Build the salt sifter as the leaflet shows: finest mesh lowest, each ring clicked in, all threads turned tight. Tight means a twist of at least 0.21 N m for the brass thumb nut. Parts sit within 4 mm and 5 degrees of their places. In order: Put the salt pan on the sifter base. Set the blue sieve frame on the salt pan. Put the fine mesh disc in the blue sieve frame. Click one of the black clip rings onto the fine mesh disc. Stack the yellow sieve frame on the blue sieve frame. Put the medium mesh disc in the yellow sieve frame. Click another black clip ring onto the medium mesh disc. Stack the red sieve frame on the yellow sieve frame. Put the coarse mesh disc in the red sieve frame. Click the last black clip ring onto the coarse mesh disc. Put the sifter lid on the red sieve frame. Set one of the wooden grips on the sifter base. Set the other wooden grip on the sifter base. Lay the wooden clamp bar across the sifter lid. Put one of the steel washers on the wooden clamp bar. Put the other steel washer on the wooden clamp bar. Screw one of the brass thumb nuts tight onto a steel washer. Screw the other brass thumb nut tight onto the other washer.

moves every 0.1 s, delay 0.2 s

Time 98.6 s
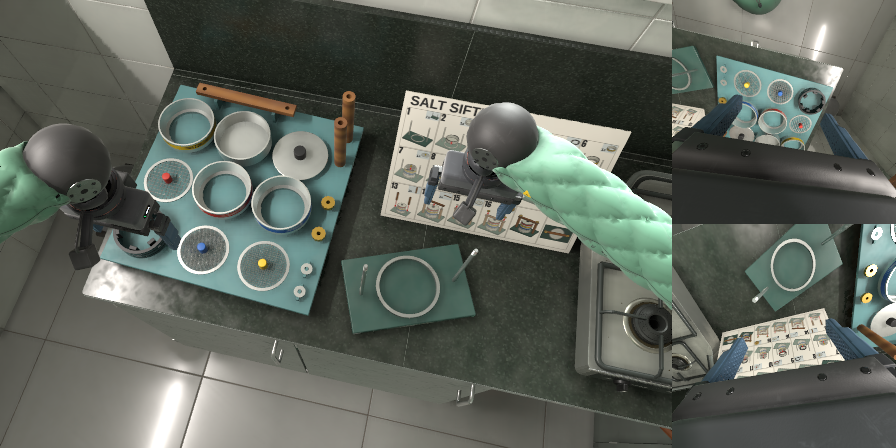C568 R555699339500600500403500524110e646663253 L427681320500600500403500524110e329618240

R501499498 L501499498
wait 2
Re498500504 Le504495507
Re499499504 Le503493508
R501499499e499498504 Le503491509
Re499498504 Le503491509
Re499496504 Le503490509
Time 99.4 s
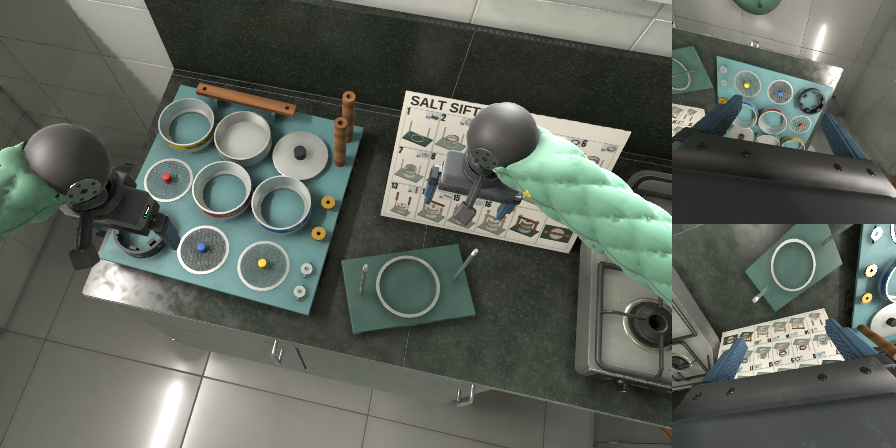C568 R555699339500600500403500524110e646662253 L427681320500600500403500524110e329616240

Re500496504 L501499499e503489510
Re500495505 Le503487511
Re500494505 Le503485511
Re500493504 Le503485511
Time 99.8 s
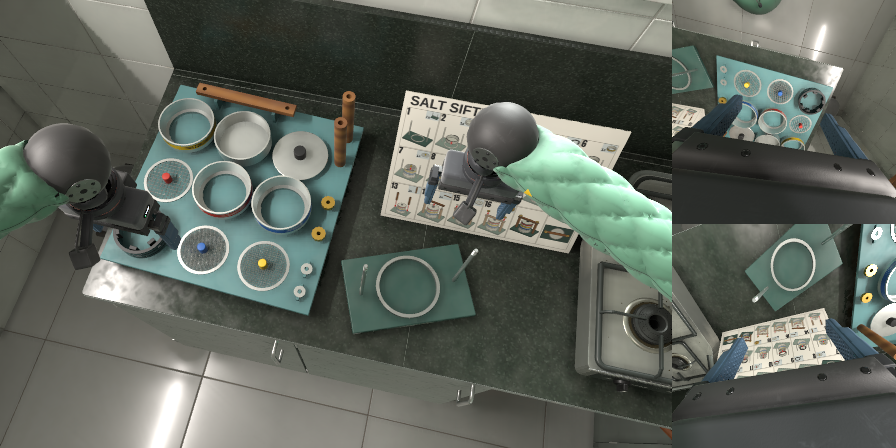C568 R555699339500600500403500524110e647659253 L427681320500600500403500524110e328612242

Re500492504 Le503484512
Re500492505 L500499498e503483512
Re500492505 Le503483512
Re500492505 Le503483513
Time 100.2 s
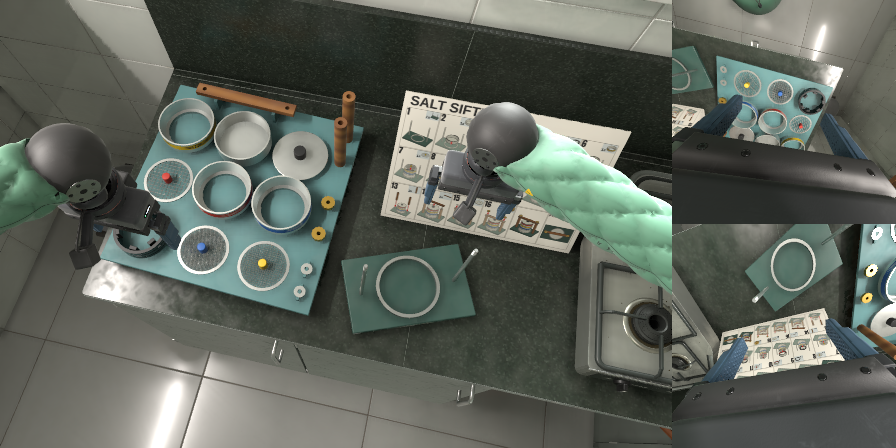C568 R555699339500600500403500524110e648654254 L427681320500600500403500524110e328606244

R500499498e500491505 Le504482514
Re500490505 Le504481514
Re500491505 Le504482514
Re499491505 Le505481514
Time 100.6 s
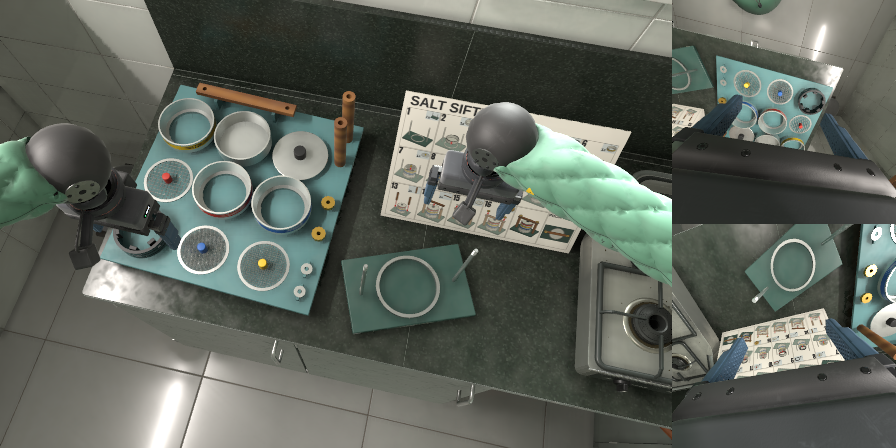C568 R555699339500600500403500524110e649649254 L427682320500600500403500524110e327599247

Re499491505 Le505481514
R501499499e499491505 Le505482515
Re499491505 Le505482515
Re499491505 Le506482515
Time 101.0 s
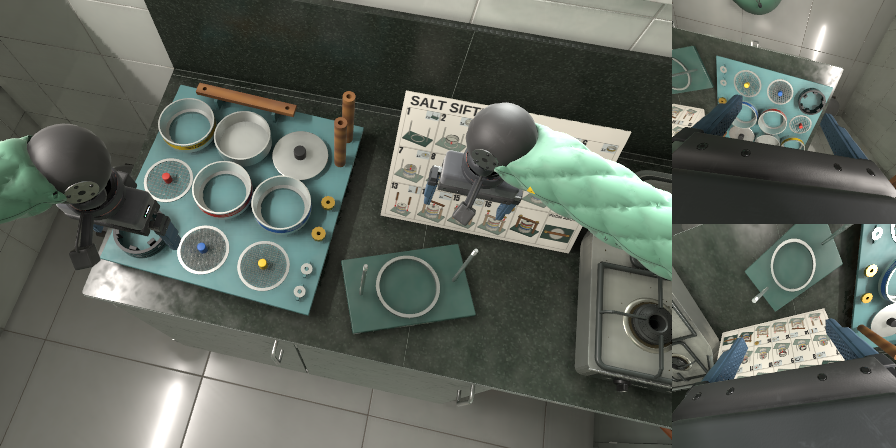C568 R555699339500600500403500524110e649644255 L427682320500600500403500524110e327591250

Re499491505 Le506482515
Re499492505 L501498498e506482516
Re498491505 Le507481516
Re498490505 Le507482516
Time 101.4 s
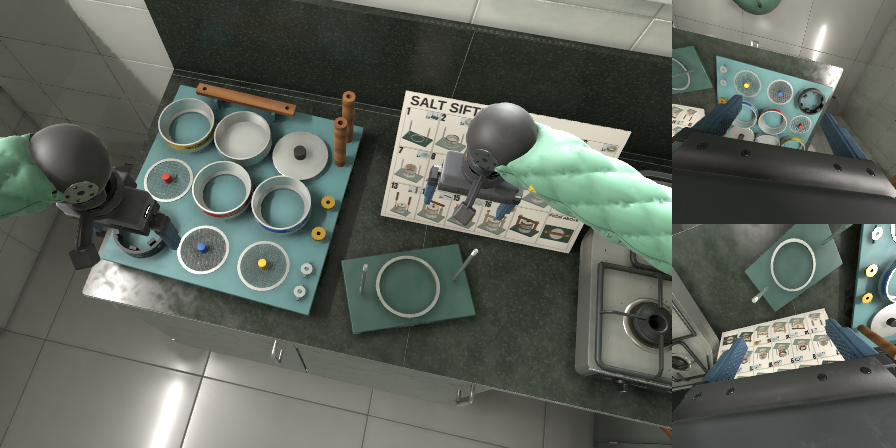C568 R555699339500600500403500524110e650639255 L427682320500600500403500524110e328584253

Re498491505 Le507483516
R501498498e498492505 Le507483516
Re498493505 Le507484516
Re498494505 Le507487515
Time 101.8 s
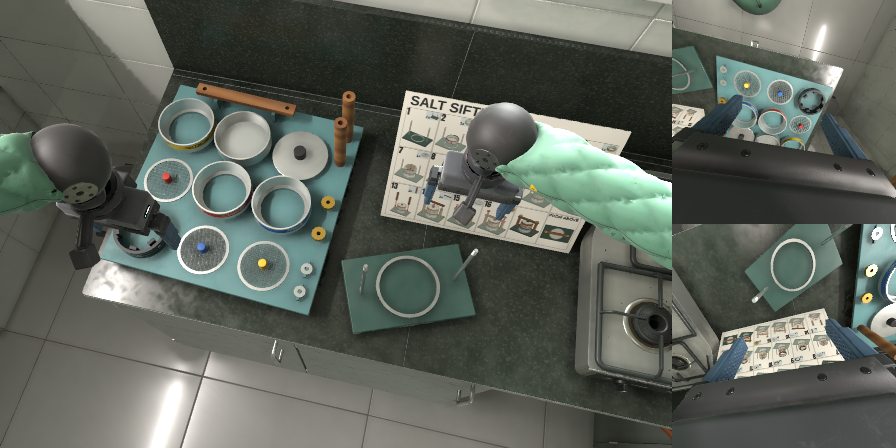C568 R555699339500600500403500524110e650634256 L427682320500600500403500524110e329577257

Re497496505 Le506490513
Re497497505 Le506492512
L501497499
Re497499504 Le506494510
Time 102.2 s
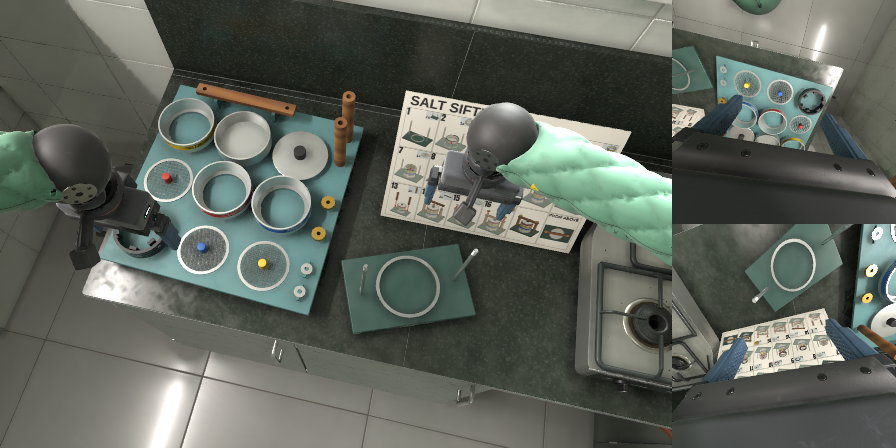C568 R555699339500600500403500524110e650631256 L427682320500600500403500524110e329572260

L501497498
Re497500504 Le505495509
L500498498
hold
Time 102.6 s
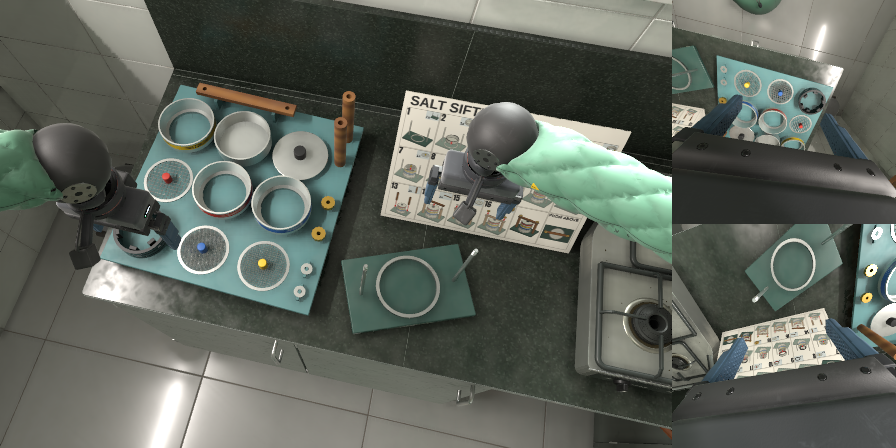C568 R555699339500600500403500524110e650630256 L427681320500600500403500524110e330571260

hold
hold
R505498494
R511498488
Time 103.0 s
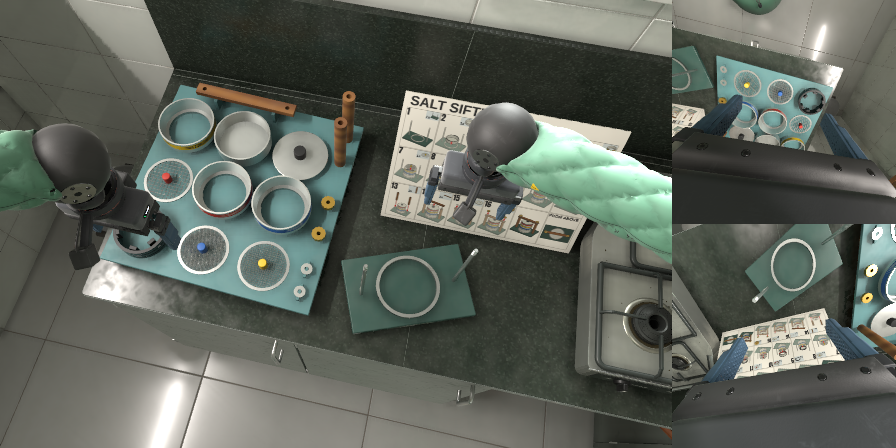C568 R555699339500600500403500524110e650630256 L427681320500600500403500524110e330570261

R520498479
R528497473
R532498469
R532498468
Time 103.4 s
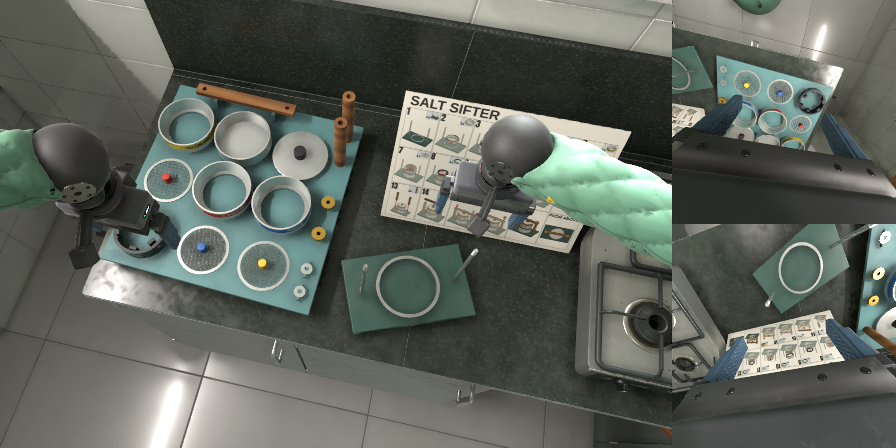C568 R563699332500600500403500524110e657631247 L427681320500600500403500524110e330570261

R530498469e519502468
R531498469e519501465
R531498469e518502464
R531499469e516505464
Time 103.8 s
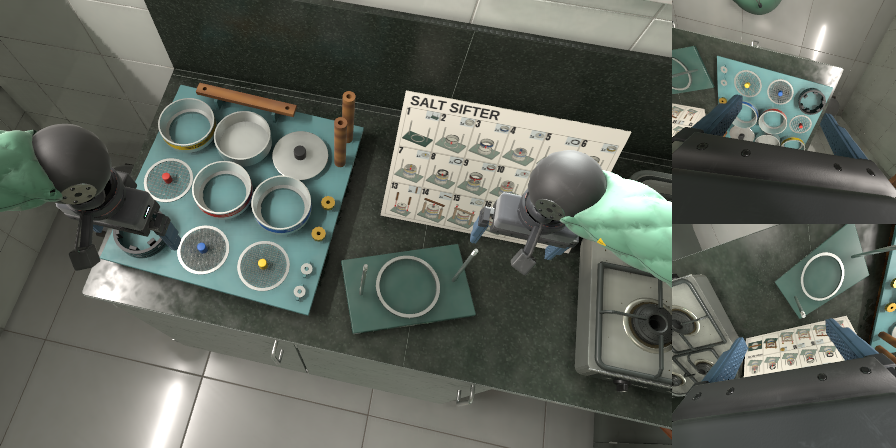C568 R576698318500600500403500524110e667631230 L427681320500600500403500524110e330570261

R531498469e516505461
R531498469e515505460
R530498469
R530498469
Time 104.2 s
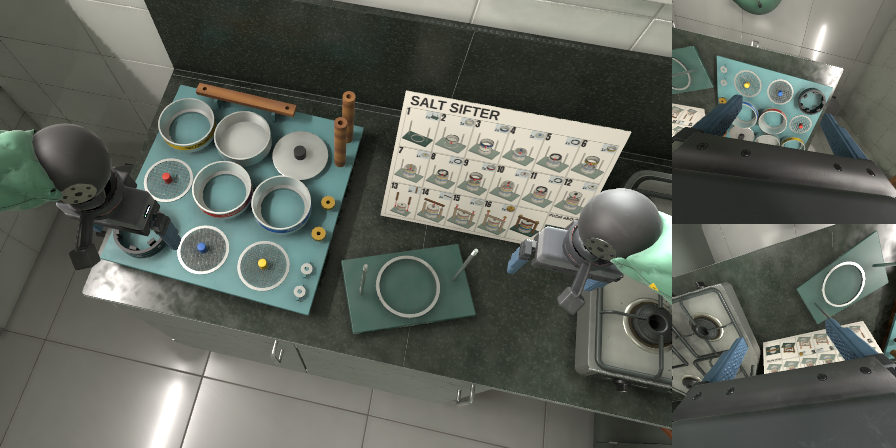C568 R590698305500600500403500524110e674633211 L428681320500600500403500524110e330571260

R531499468
R530498469
R531498469
R529498470
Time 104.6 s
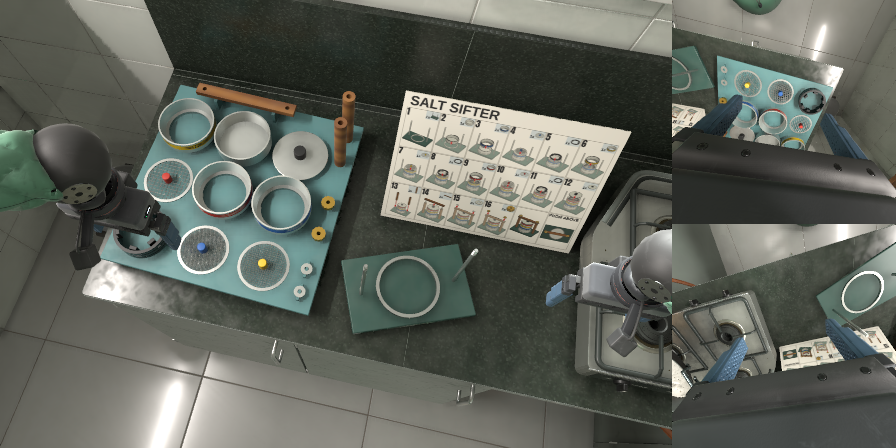C568 R603698292500600500403500524110e679636191 L428681320500600500403500524110e330570261

R527498472
R523498476
R516499482
R509499489
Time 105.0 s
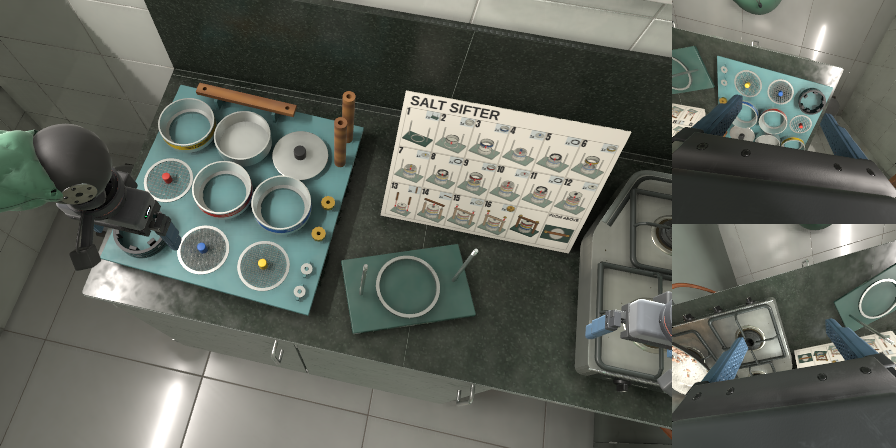C568 R615698280500600500403500524110e681639172 L428681320500600500403500524110e330570261

R504499495
hold
hold
hold
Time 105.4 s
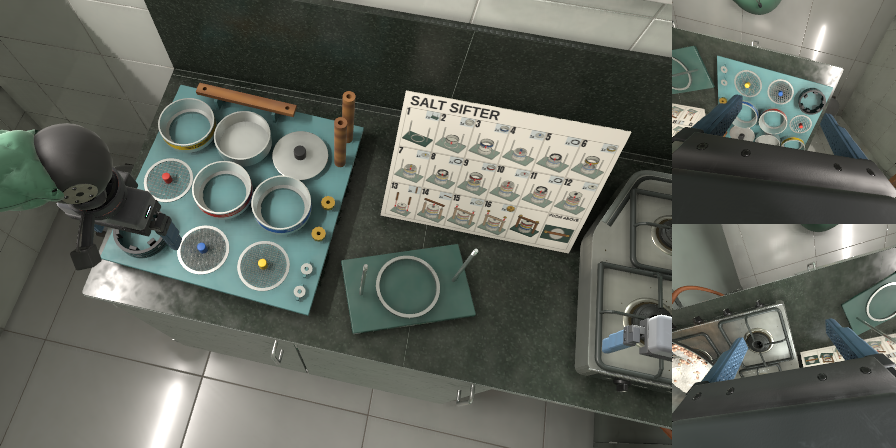C568 R618698277500600500403500524110e680640167 L428681320500600500403500524110e330570261

hold
hold
R498497499 L498498498
R498496498 L498498498
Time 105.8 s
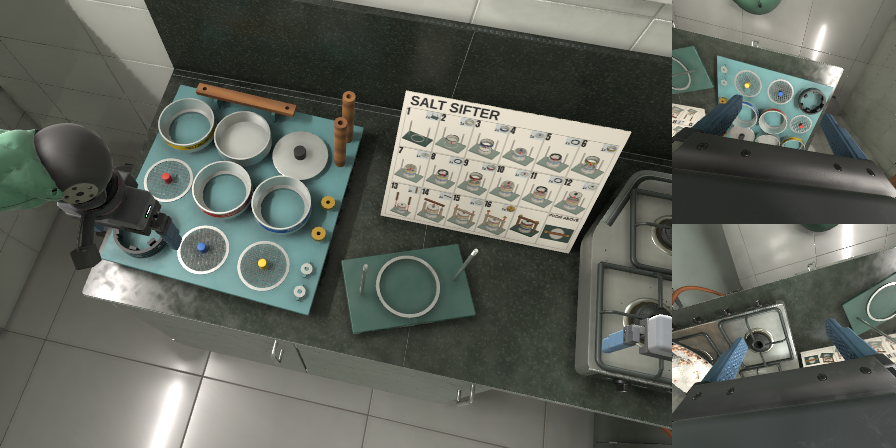C568 R618698277500600500403500524110e680640167 L428681320500600500403500524110e330570261

L498498498
hold
hold
hold
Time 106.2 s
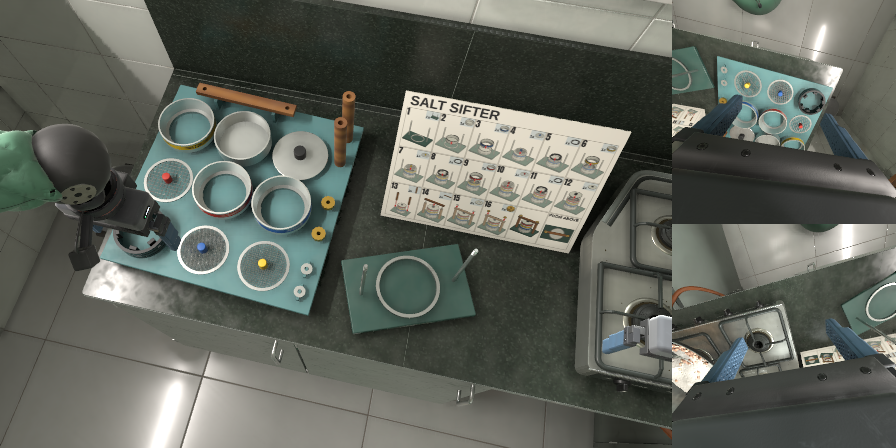C568 R618697277500600500403500524110e680640167 L428681320500600500403500524110e330570261

hold
L498499499
L496499500
L495498501501499499500
L494497502
L493497502
L492497503501499499500
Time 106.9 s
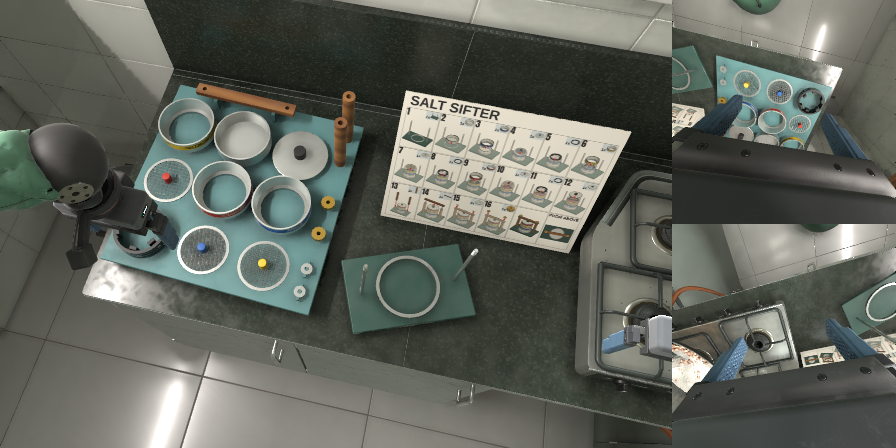C568 R618697277500600500403500524110e680640167 L426680320501600501403500523110e328572259

L491497504e498501498
Re500496506 L489496504501498499500e498501497
L488496505501498498500e496503496
L487496505502498498500
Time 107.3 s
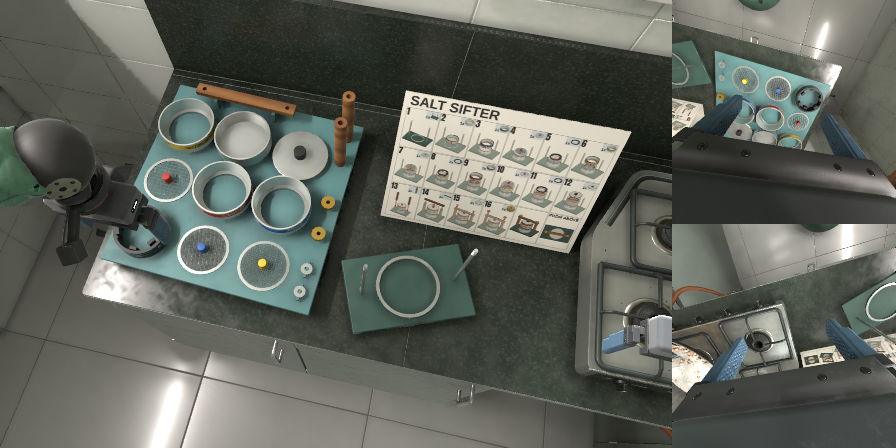C568 R618697277500600500403500524110e680639167 L423680322502600501402501522110e325573256

L486496506502498498500
L485496506502498498500
L484496507502498498500e493506494
L484497506502498498500e494506494
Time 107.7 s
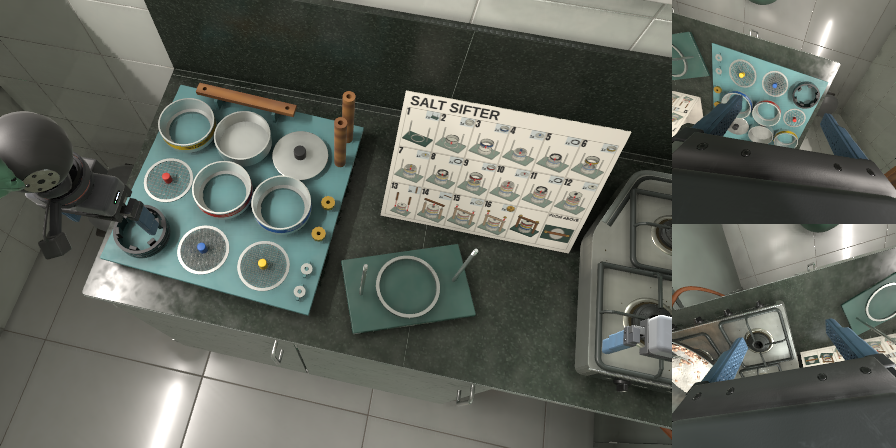C568 R618697277500600500403500524110e680639167 L418678325505600504402504519110e320577251

L484496507502498497500e492508493
L483497507501498497500
L482497507502498497500
L481498507502498497500
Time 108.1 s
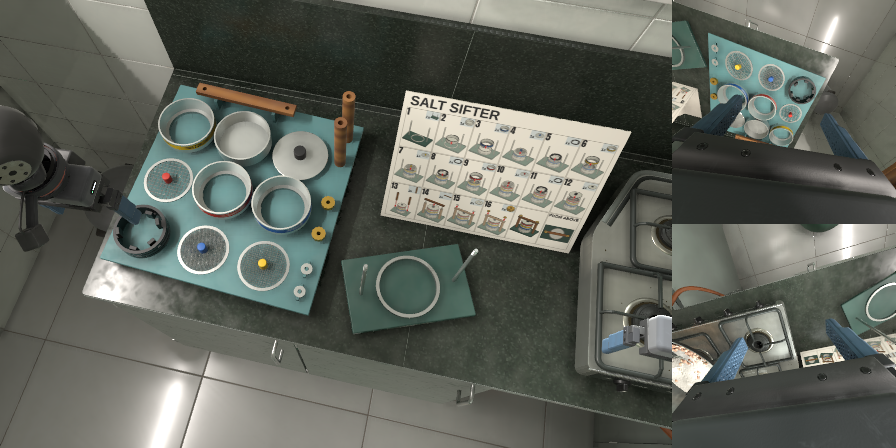C568 R618697277500600500403500524110e680639167 L411677329509599507402508516110e315582246

L481499507502498497500
L482500507502498496500
L482501507502498496500
L482502507502498496500
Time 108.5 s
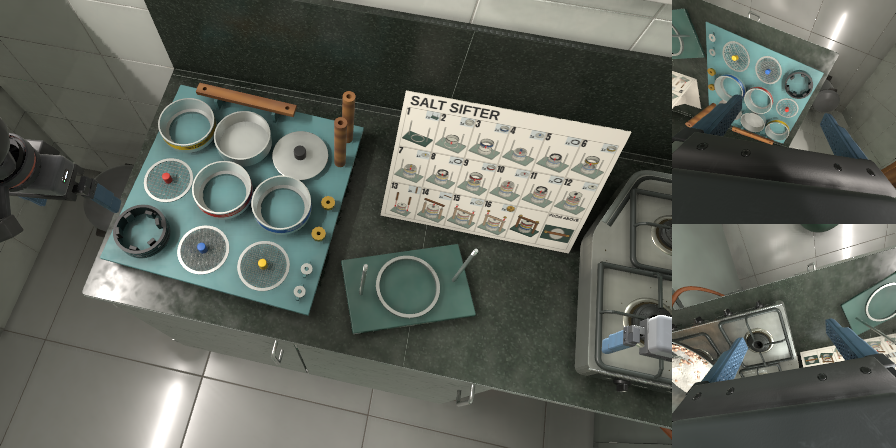C568 R617697277500600500403500524110e680639167 L404677332514599510402512514110e309590240

L483503507502499496500
L484504507501499496500e492521497
L485505507501499496500e491525498
L486507507502499496500e491528499
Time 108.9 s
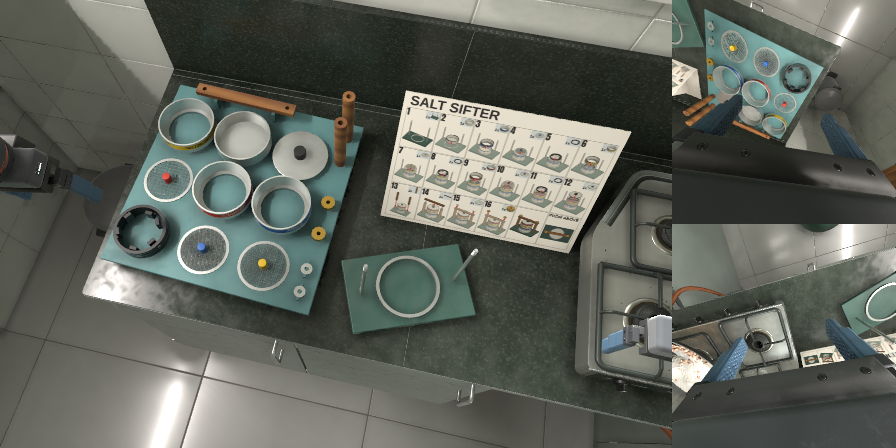C568 R617697277500600500403500524110e680639167 L397679336520597512402519512110e304599235

L487509506502500496500e491530499
L488511506501501496500e492533502
L490512507500501496500e492536504
L493513507500501496500e492539505
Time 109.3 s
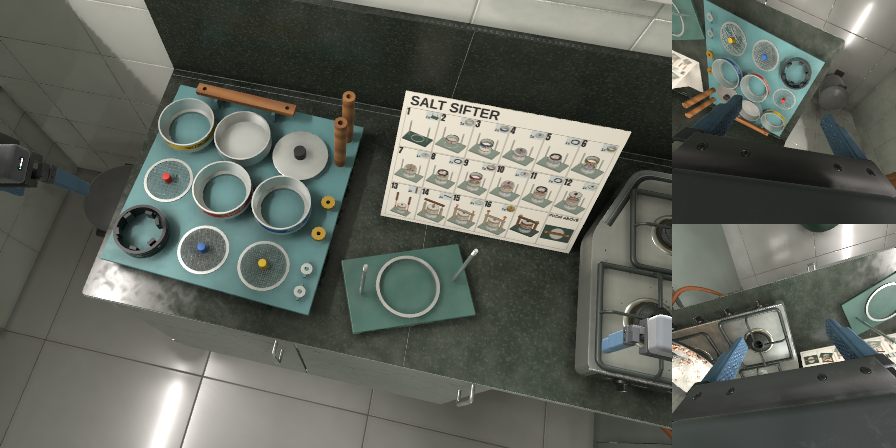C568 R617697277500600500403500524110e680639167 L391682340526595514404525512110e300610233

L495515507500501497500e494541508
L497517508500502497500e496541511
L499518507500503497500e497540511
L502518508500503496500e498541512
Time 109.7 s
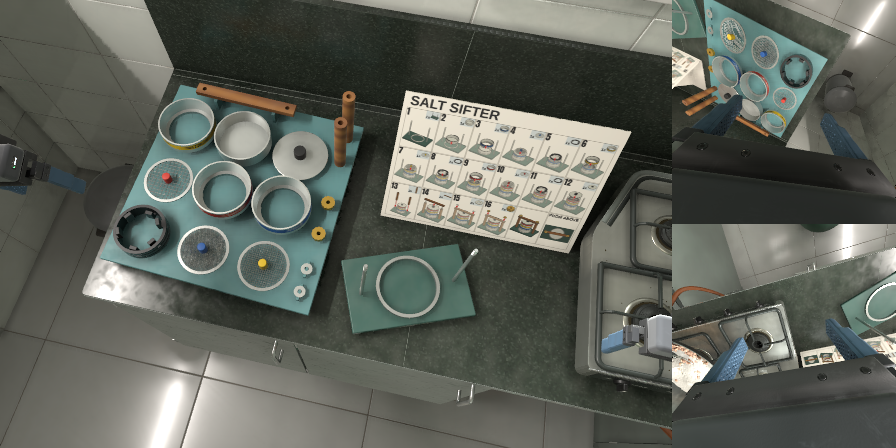C568 R617697277500600500403500524110e680639168 L388689344532594513406530513110e298623234

L505518508500504497500e499542514
L507519509500505497500e502541518
L510519510500505497500
L513519510500505498500
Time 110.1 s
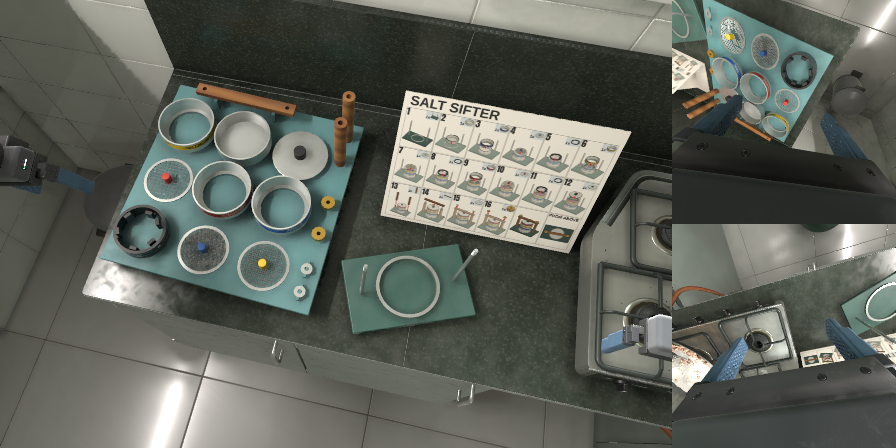C568 R617697277500600500403500524110e680639167 L389698348538592511408535519110e297636238

L515518510500506498500e507535524
L518517510500506498500e509531525
L519514511500506498500e511526527
L522515511500507499500e513528529
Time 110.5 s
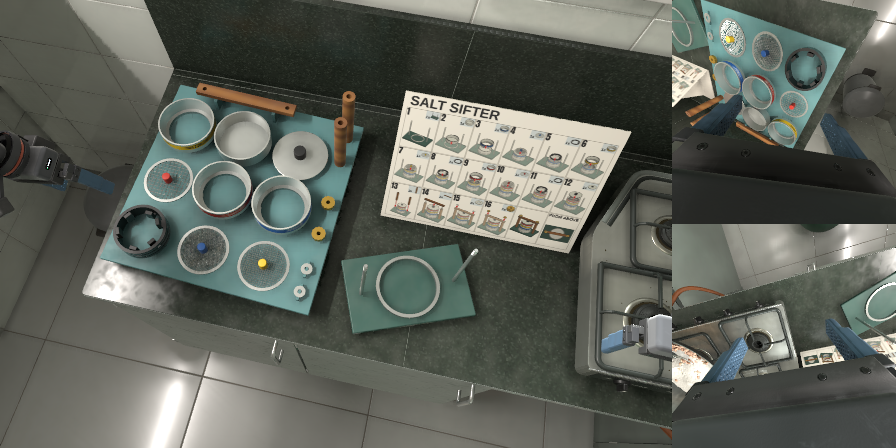C568 R617697277500600500403500524110e680639168 L394707353542590507412539526110e300649246

L523514511501508499500e514524529
L524513511501508500500e515519530
L525511511501508500500e518518533
L527509511501508500500e518516532
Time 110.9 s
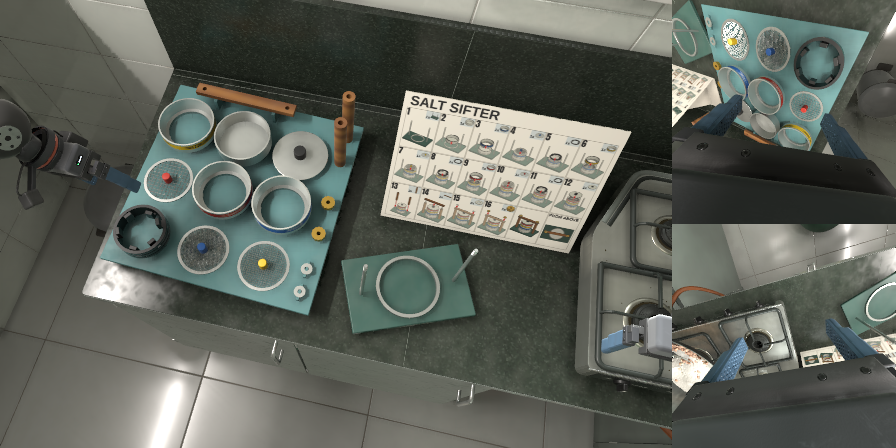C568 R617697277500600500403500524110e680639167 L404714358544590502416541536110e305657257

L527509511501509501500e519512533
L527507512501509501500e521511534
L528506511501509502500e521509533
L527505511502508502500e521505532
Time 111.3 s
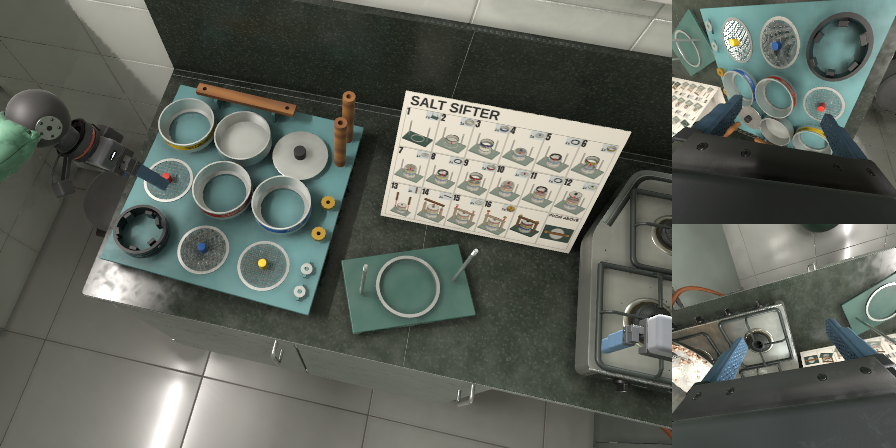C568 R617697277500600500403500524110e680639167 L415718364543590497421539547110e312662269

L526502511502508502500e521502531
L524501510502509503500e522500531
L524500510502509503500e523498531
L524499510502509503500e524496531
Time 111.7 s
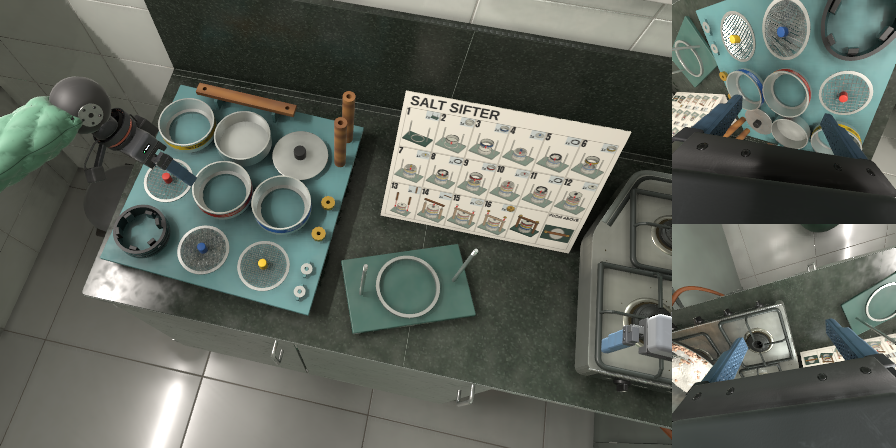C568 R617697277500600500403500524110e680639167 L427721369540591494427536557110e320662281

L522498510502508504500e523494529
L521497510502508504500e523492528
L519496510503507504500e524492527
L518495509503507505500e523490525
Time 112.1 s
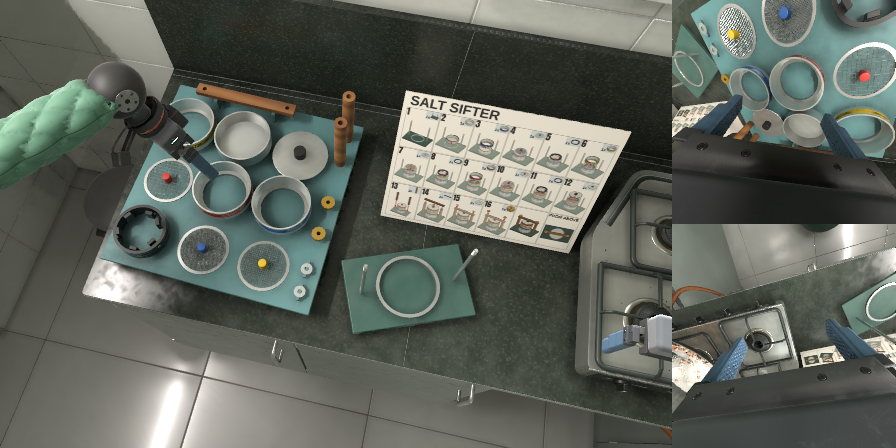C568 R617697277500600500403500524110e680639167 L437721374534594491433531568110e328659292

L516495508503507505500e524489525
L515494509503508505500e524488524
L513494509502507505500e524486523
L512494509502506504500e521485520
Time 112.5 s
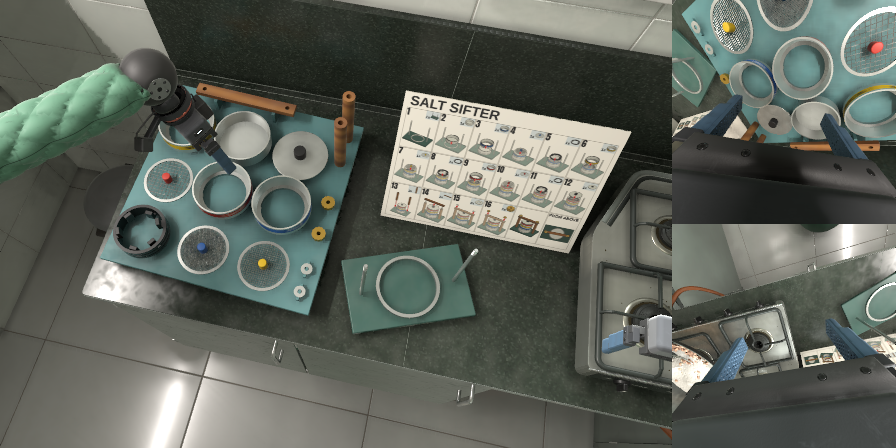C568 R618697277500600500403500524110e680638167 L445720378526596492439523576110e336653300

L511493509503506504500e520486518
L508492508503506505500e520487517
L508491508503505505500e521486517
L506493507502505505500e520487516
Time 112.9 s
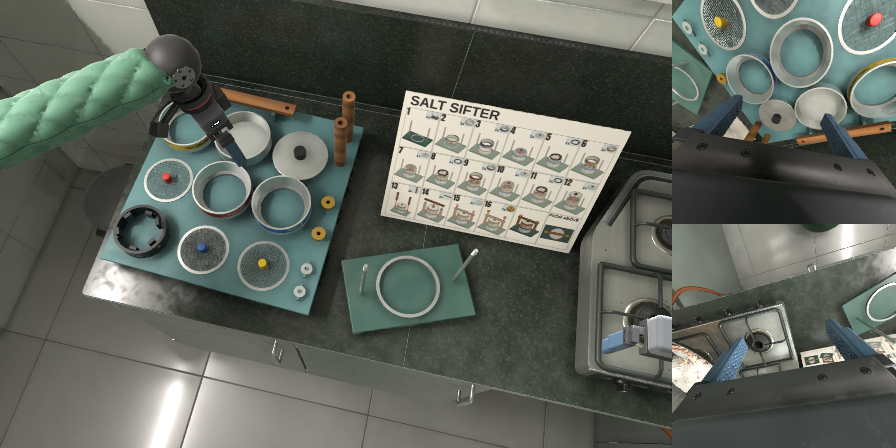C568 R618697277500600500403500524110e680639167 L450717383519598493446517582110e343646307

L506492507502505505500e521485515
L504493507502504505500e520486514
L503493507502504504500e516489511
L503491506502504504500e515489510
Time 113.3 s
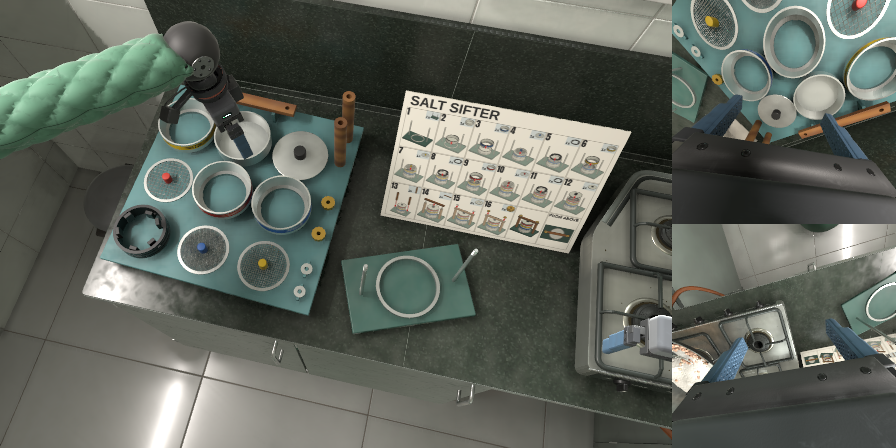C568 R618698277500600500403500524110e680640167 L454715386511599495451510587110e349639311

L502493505502503504500e516488510
L501495505502502503500e515492509
L500493505502502503500e512493507
L500494504501503503500e513495508
